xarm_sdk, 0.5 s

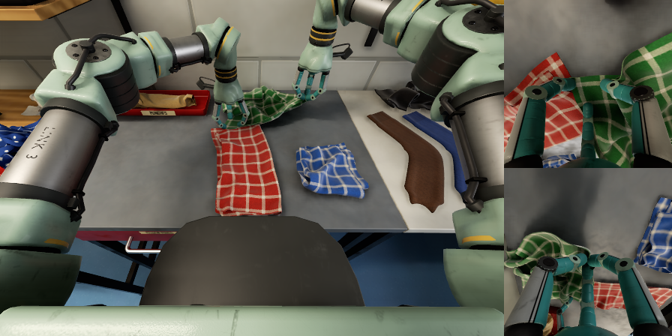R 645 -171 879, 2 0 -100, -96 28 -2, 2, tips 0 -10 143, 6 4 142, -9 4 142. L 625 71 797, 0 0 -100, 98 19 0, 43, tips 0 30 147, 26 -15 146, -25 -15 146. Base. Head 0 52. Camera 102 0 1204, 62 0 -79, 0 -100 0
right.set_servo_cartesian([644.8, -170.7, 879.4, -178.7, 0.6, -106.2])
right.set_gripper_position(12)
right.move_thumb(0.0, -10.3, 143.4)
right.move_index(5.9, 4.3, 141.9)
right.move_middle(-8.5, 4.0, 142.3)
left.set_servo_cartesian([624.9, 71.5, 796.9, 179.9, 0.0, 100.8])
left.set_gripper_position(260)
left.move_thumb(0.0, 29.7, 146.5)
left.move_index(26.3, -14.6, 146.1)
left.move_middle(-25.5, -14.8, 146.3)
base.move(0.0, 0.0, 0.0)
head.move(0.1, 51.6)

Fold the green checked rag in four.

right.set_servo_cartesian([644.6, -170.8, 879.5, -178.7, 0.6, -106.2])
right.set_gripper_position(101)
right.move_thumb(0.0, 9.6, 130.9)
right.move_index(-16.7, -9.9, 122.3)
right.move_middle(17.5, -9.6, 121.5)
left.set_servo_cartesian([624.7, 71.4, 789.5, 179.9, 0.0, 100.8])
left.move_thumb(0.0, 29.7, 146.6)
left.move_index(26.2, -14.4, 146.2)
left.move_middle(-26.6, -15.4, 146.8)
base.move(-0.2, 0.0, 0.0)
